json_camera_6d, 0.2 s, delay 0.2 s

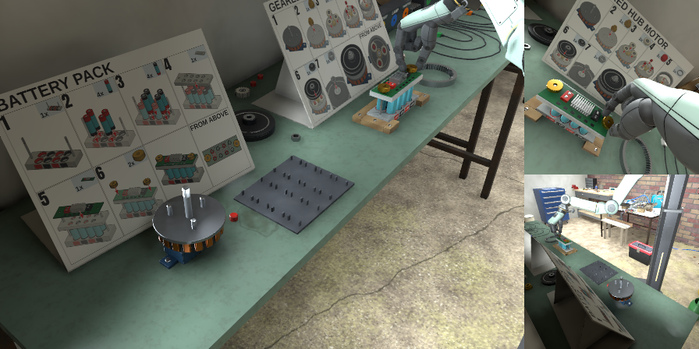R 365 -269 1264, 1 80 60, -77 -37 52, 0, tips 4 45 148, 36 71 150, 8 54 84, -14 50 75. Base. Camera 642, -1 -80 -60
{"arm": {"position": [0.365, -0.269, 1.264], "rotation": [-0.637, 0.471, -0.611, -0.771, -0.374, 0.516], "gripper": 0.000, "thumb": [0.004, 0.045, 0.148], "index": [0.036, 0.071, 0.150], "middle": [0.008, 0.054, 0.084], "ring": [-0.014, 0.050, 0.075]}, "base": [0.000, 0.000, 0.000]}

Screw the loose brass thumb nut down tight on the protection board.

{"arm": {"position": [0.365, -0.269, 1.264], "rotation": [-0.637, 0.471, -0.610, -0.771, -0.373, 0.516], "gripper": 0.000, "thumb": [0.015, 0.044, 0.147], "index": [0.028, 0.070, 0.148], "middle": [0.008, 0.054, 0.083], "ring": [-0.014, 0.050, 0.075]}, "base": [0.000, 0.000, 0.000]}
